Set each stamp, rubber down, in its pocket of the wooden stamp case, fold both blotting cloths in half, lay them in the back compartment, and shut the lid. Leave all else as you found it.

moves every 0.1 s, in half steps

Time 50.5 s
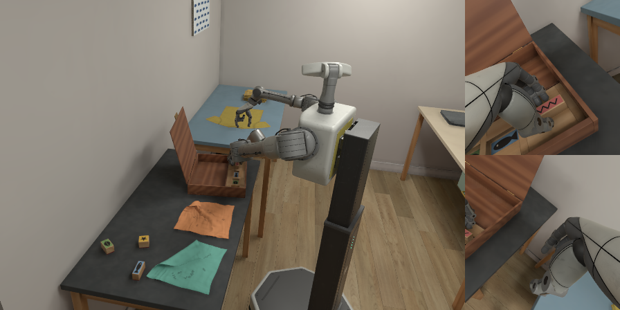C528 R526728793509599488400509497034t513516634i516585635m507547580r489543571e623677759 L518763736502599517599500488031t515473634i525426635m507426636r489425632e519695639

Le497484508
L501486497e493474509
L501464497e482454514
L498442490t500502500i500498500m500497500r500498500e465432510
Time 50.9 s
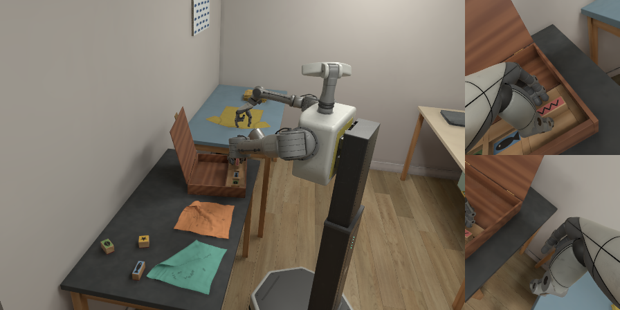C528 R526728793509599488400509497034t513516634i516585635m507547580r489543571e623677759 L518762735502599517599500488031t515473634i525426635m507426636r489425632e516690640

L486430467t499505500i500494500m500494500r500494500e439418495
L474434439497500499500t499508500i500491500m500491500r500491500e425444467
L463460413t499507500e420482440
L456486397e420498425
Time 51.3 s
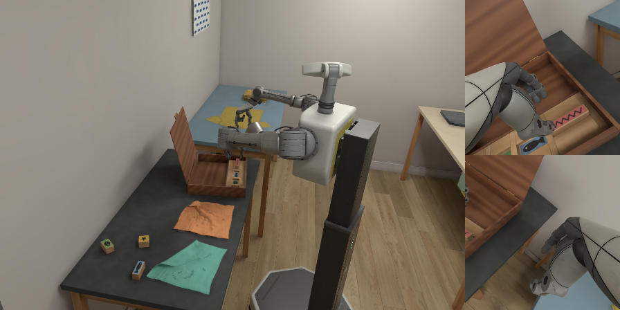C528 R526728793509599488400509497034t513516634i516585635m507547580r489543571e623677759 L514749728501599517599501488043t514479634i525419635m507419636r489418632e501679634

L452498392496502500500e424496419
L451498390e432498416
L454500391496500500500e437496414
L454500391e444494413
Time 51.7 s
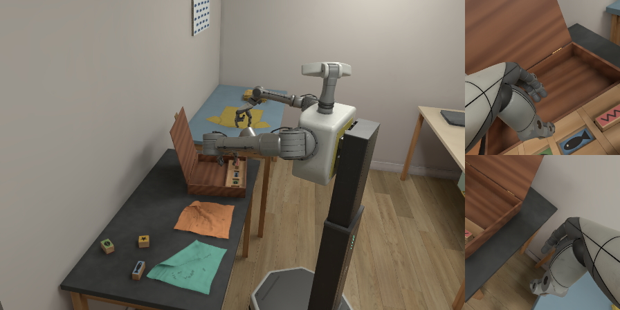C528 R526728793509599488400509497034t513516634i516585635m507547580r489543571e623677759 L503748703501599515599501487049t513482634i525417635m507417636r489416632e486678616

L453500390496500500500e448490409
L454500391e454488407
L454498391496500500500e459488404
L453500390496500500500e464486400
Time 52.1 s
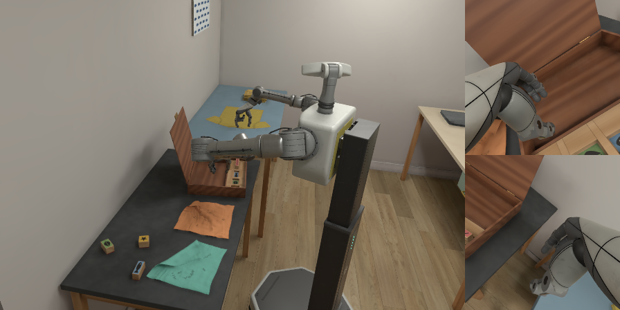C528 R526728793509599488400509497034t513516634i516585635m507547580r489543571e623677759 L493748681501599514599500487049t513482634i525417635m507417636r489416632e476675596

L453500390496500500500e469484396
L452498392e476482397
L455498393496500500500e480476398
L460500406e488476410
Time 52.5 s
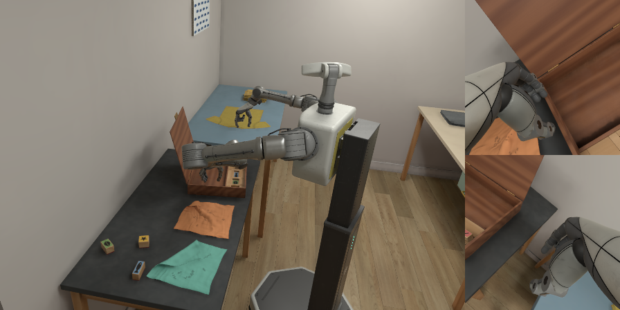C528 R526728793509599488400509497034t513516634i516585635m507547580r489543571e623677759 L483748659501599511599500487049t513482634i525417635m507417636r489416632e470671574

L477498445
hold
hold
hold
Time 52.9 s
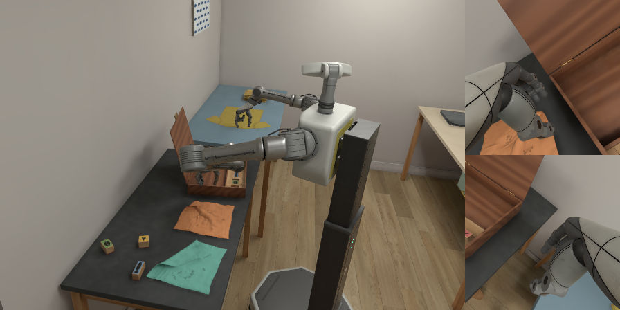C528 R526728793509599488400509497034t513516634i516585635m507547580r489543571e623677758 L480748652501599510599500487049t513482634i525417635m507417636r489416632e469670567

L501500497
hold
L488498466
L469498426498500501500e499480426
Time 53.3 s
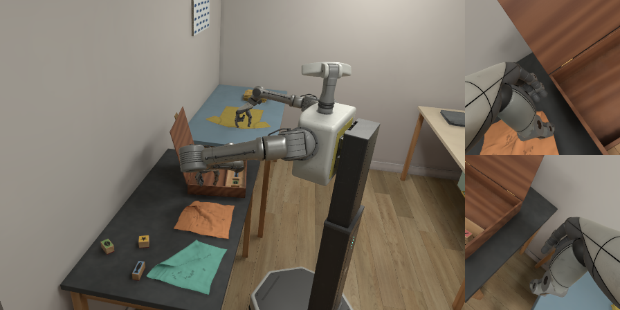C528 R526728793509599488400509497034t513516634i516585635m507547580r489543571e623677759 L479748650501599510599500487049t513482634i525417635m507417636r489416632e469669565

L456498397e503468399
L453498390498502501500e510466391
L454500391e517466397
L455498393497500499500
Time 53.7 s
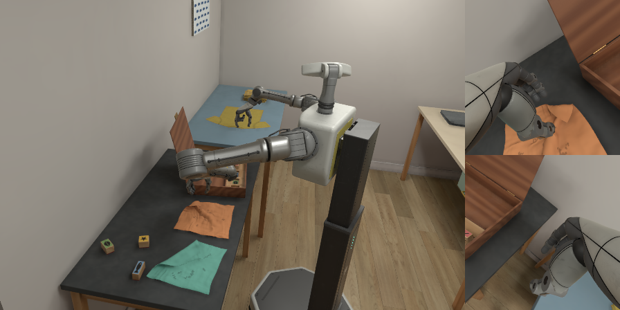C528 R526728793509599488400509497034t513516634i516585635m507547580r489543571e623677759 L471748631501600509599500486049t513482634i525417635m507417636r489416632e471662543

L453498394
L453498394498500501500e534464407
L455498393496500502500e536462417
L454498391e540458420
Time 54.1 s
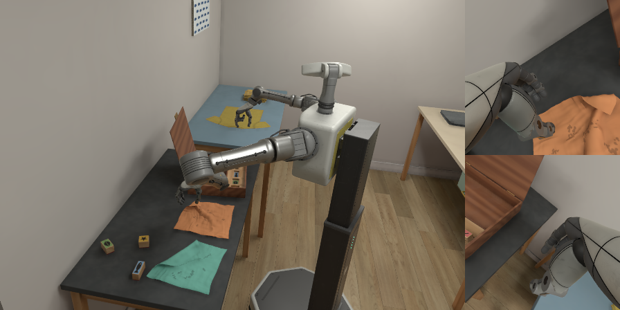C528 R526728793509599488400509497034t513516634i516585635m507547580r489543571e623677758 L459748607501600507599500486049t513482634i525417635m507417636r489416632e478654522

L455500393498500501500e543462427
L455500393498500501500e544460434
L453496394
L455498393497500499500
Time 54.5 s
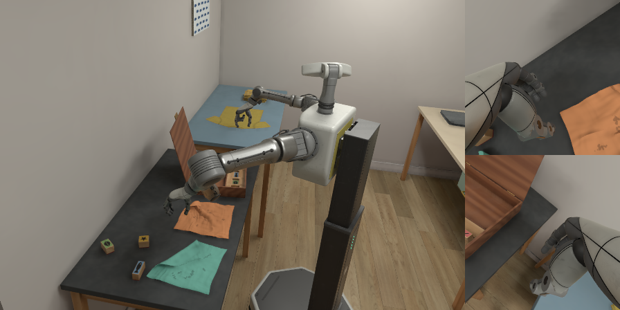C528 R526728793509599488400509497034t513516634i516585635m507547580r489543571e623677759 L449748585501600505599500486049t513482634i525417635m507417636r489416632e488646507

L455498393496500500500
L455498393
L455498395498500501500
L455498395498500501500
